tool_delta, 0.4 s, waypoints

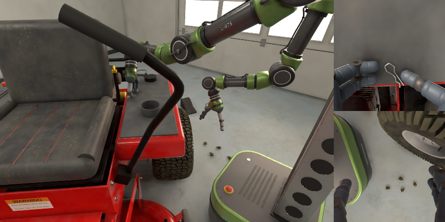R 255 677 912, -10 99 -6, -66 -2 75, 126, tips 0 -75 146, 12 74 147, -12 74 147. L -182 471 884, -3 100 2, -9 2 -100, 33, tips 0 26 130, 12 -24 131, -12 -24 131. Camera 1145, -1 54 84, 100 1 0

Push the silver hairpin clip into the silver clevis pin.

R500500500500500500500 L502500502500500500484t500491500i500509500m500509500
